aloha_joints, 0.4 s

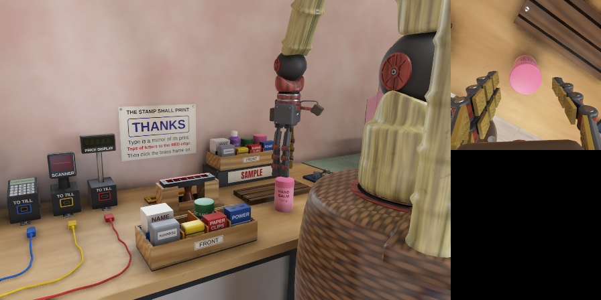R joints 30 1 39 112 0 27 -45, 388 -210 931, 1 -1 -100, 26 -97 1, 76. Torso joints 257. Camera -69 573 1179, 64 -74 -22, -75 -66 1
[0.532, 0.013, 0.687, 1.956, -0.003, 0.471, -0.791, 0.58, 0.257]

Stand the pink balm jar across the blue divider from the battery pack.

[0.533, 0.057, 0.720, 1.938, -0.003, 0.413, -0.792, 0.53, 0.257]
